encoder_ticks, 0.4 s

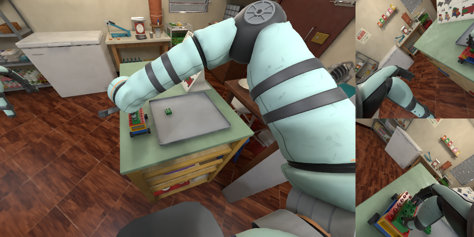R joints 123 31 -107 100 88 -71 125, 514 39 129, 8 2 -100, 100 2 8, 38, tips 12 15 104, 18 65 105, 3 65 105. L joints 75 84 -33 117 116 -110 87, 472 280 278, 0 0 -100, -100 0 0, 81, tips 13 10 103, 18 -89 104, 3 -89 105. Torso joints 239. Base. Head -17 41. Camera 136 -23 483, 64 -22 -74, -28 -96 4
3453,2399,834,3191,3053,1236,3470,38,12,15,104,18,65,105,3,65,105,2906,3001,1667,3382,3370,800,3035,81,13,10,103,18,-89,104,3,-89,105,239,0,0,2048,1860,2511

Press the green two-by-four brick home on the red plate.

3454,2402,837,3192,3070,1236,3458,40,15,13,104,18,65,105,3,66,107,2909,3003,1668,3384,3373,798,3037,81,13,10,103,18,-89,104,3,-89,105,238,0,0,2048,1860,2511
